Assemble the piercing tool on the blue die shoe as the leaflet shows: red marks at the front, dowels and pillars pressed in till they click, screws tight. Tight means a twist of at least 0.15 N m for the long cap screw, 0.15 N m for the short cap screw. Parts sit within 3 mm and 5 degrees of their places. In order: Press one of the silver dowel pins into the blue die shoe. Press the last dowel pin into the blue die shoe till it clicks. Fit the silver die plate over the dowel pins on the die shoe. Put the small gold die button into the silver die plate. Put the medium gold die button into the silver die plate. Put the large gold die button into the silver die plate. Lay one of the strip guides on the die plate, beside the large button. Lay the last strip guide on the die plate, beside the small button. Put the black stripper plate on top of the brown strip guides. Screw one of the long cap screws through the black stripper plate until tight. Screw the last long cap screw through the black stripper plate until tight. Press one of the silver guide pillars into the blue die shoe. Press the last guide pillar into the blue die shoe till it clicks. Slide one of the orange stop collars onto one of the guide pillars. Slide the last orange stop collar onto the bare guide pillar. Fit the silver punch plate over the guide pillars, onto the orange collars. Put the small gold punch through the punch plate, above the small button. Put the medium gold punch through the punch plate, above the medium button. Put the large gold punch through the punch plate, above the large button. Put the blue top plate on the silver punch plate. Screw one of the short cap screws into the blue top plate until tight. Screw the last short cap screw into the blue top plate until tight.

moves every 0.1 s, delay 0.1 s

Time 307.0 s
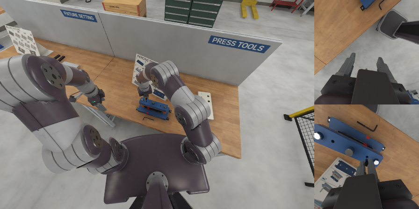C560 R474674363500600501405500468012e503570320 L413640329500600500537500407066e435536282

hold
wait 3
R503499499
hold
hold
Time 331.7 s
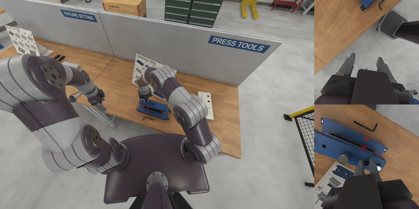C560 R473683363500600500405500468020e502576322 L413640329500600500537500407066e435536282

hold
R501499499500501500481
hold
hold
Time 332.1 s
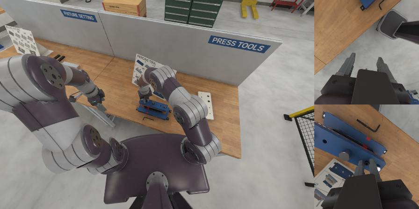C560 R473683363500600500407500464012e502577322 L413640329500600500537500407066e435536282

hold
R501499499500512501500
R501499499500534501500
R501499499500550500500
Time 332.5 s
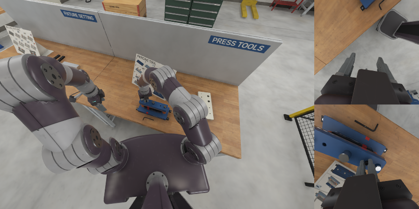C560 R473683363500600500403500477012e502577322 L413640329500600500537500407066e435536281

R501499499500556500500
R501499499500556500500
R501499499500556500500
R501499499500556501500
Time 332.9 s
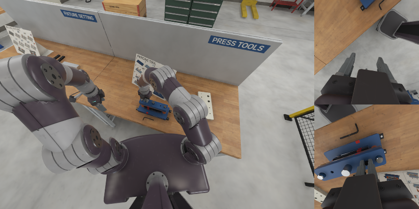C560 R473683363500600500416500555012e502577322 L413640329500600500537500407066e435536281

R501499499500557501500
R500499499500556500500
R500499499500556500500
R500499499501556501500
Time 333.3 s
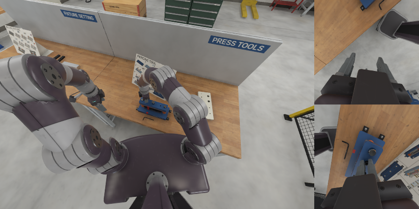C560 R473683363501600500484500599012e502577322 L413640329500600500537500407066e435536282

R500499499501556501500
R500499499500556501500
R500498499500556501500
R500498499500556501500
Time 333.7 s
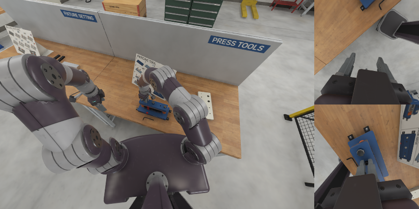C560 R473683363500600500563500578012e502577322 L413640329500600500537500407066e435536282

R500498499500556501500
R500498499500556501500
R501498500500557501500
R501498500500556501500
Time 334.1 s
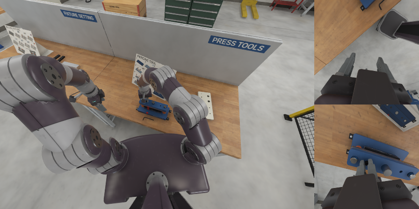C560 R473683363500600500600500506012e502577322 L413640329500600500537500407066e435536281

R501498500500555501500
R501498500501557500500
R501498499501557500500
R501498499500556501500
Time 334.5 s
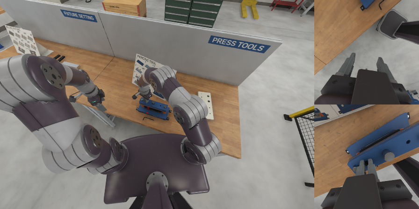C560 R473683363500600500571500430012e502577322 L413640329500600500537500407066e435536282

R501498499500555501500
R501498499501556500500
R501498499501556500500
R501498499501556501500
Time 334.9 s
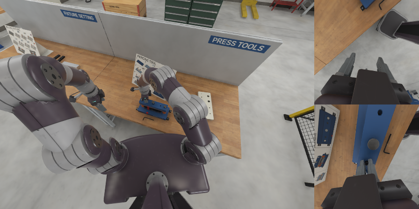C560 R473683363500600500496500400012e502577322 L413640329500600500537500407066e435536281

R501498499500556501500
R501498499500544500500
R501498499500521500500
hold
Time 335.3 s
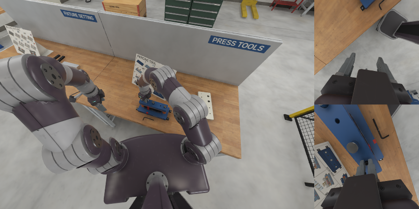C560 R473684363500600500433500426012e502577322 L413640329500600500537500407066e435536281

hold
R501498499500500500510
R501498499500500500508
hold
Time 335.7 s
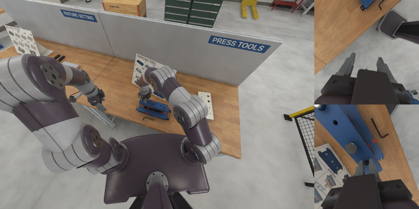C560 R473683363500600500432500427021e502577322 L413640329500600500537500407066e435536281

hold
R502499499500499500500
R501500499500492500500
R501500499501483500500
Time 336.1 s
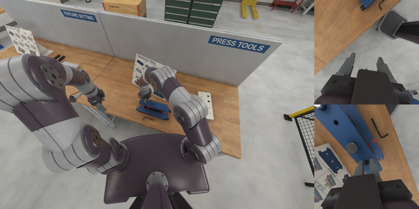C560 R473683363500600500433500425020e502577322 L413640329500600500537500407066e435536282

R501500499501467500500
R501499499500453500500
R501499499500446500500
R501499499500446500500
